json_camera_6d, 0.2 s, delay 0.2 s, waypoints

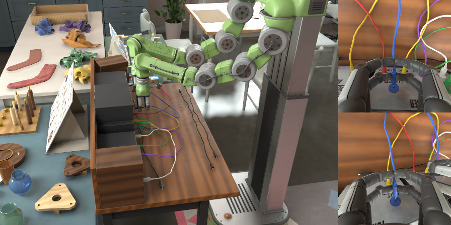R -156 -106 1902, 4 97 26, 17 25 -95, 0, tips 18 -6 130, 18 6 130, -18 11 129, -18 -10 129. L -130 -18 1804, -3 85 52, 19 52 -83, 0, tips 19 6 129, 18 -5 129, -18 -11 129, -18 10 129. Base. Camera 1022, 1 -85 -53
{"right": {"position": [-0.156, -0.106, 1.902], "rotation": [0.984, -0.086, 0.158, 0.174, 0.247, -0.953], "gripper": 0.000, "thumb": [0.018, -0.006, 0.130], "index": [0.018, 0.006, 0.130], "middle": [-0.018, 0.011, 0.129], "ring": [-0.018, -0.010, 0.129]}, "left": {"position": [-0.130, -0.018, 1.804], "rotation": [0.982, -0.072, 0.176, 0.187, 0.519, -0.834], "gripper": 0.000, "thumb": [0.019, 0.006, 0.129], "index": [0.018, -0.005, 0.129], "middle": [-0.018, -0.011, 0.129], "ring": [-0.018, 0.010, 0.129]}, "base": [0.000, 0.000, 0.000]}

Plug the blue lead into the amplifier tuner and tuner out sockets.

{"right": {"position": [-0.160, -0.106, 1.901], "rotation": [0.984, -0.085, 0.158, 0.175, 0.247, -0.953], "gripper": 0.000, "thumb": [0.018, 0.008, 0.119], "index": [0.018, -0.017, 0.113], "middle": [-0.018, -0.010, 0.115], "ring": [-0.018, 0.011, 0.115]}, "left": {"position": [-0.134, -0.016, 1.804], "rotation": [0.982, -0.072, 0.175, 0.187, 0.518, -0.835], "gripper": 0.000, "thumb": [0.018, -0.007, 0.119], "index": [0.018, 0.016, 0.113], "middle": [-0.018, 0.011, 0.114], "ring": [-0.018, -0.010, 0.115]}, "base": [0.000, 0.000, 0.001]}
